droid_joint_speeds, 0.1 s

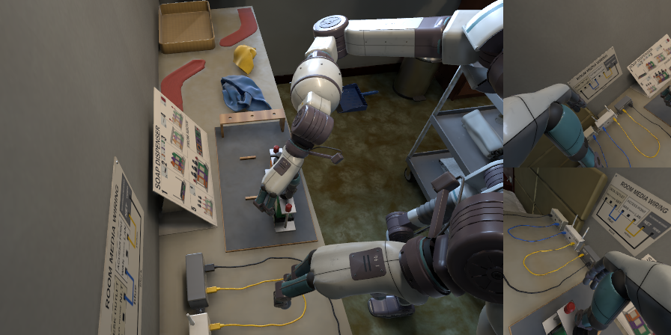R joints 88 35 -79 118 47 -68 45, 617 59 185, -1 0 -100, 78 63 -1, 57, tips 23 18 154, 34 95 155, 9 95 155. L joints 71 74 -14 124 76 -98 37, 566 414 513, 0 0 -100, -100 0 0, 119, tips 21 13 152, 30 -130 154, 6 -130 154. Torso joints 489. Base. Camera 686 579 1054, 1 -59 -81, -100 -2 0

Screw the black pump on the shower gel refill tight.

[-0.01, -0.01, 0.04, -0.10, -0.03, -0.05, 0.08, 0.56, -0.001, 0.011, 0.001, 0.000, 0.000, 0.000, 0.000, 0.000, 0.000, 0.00, 0.00, 0.00, 0.00, 0.00, 0.00, 0.00, 0.00, 0.000, 0.000, 0.000, 0.000, 0.000, 0.000, 0.000, 0.000, 0.000, 0.000, 0.000, 0.000, 0.00]
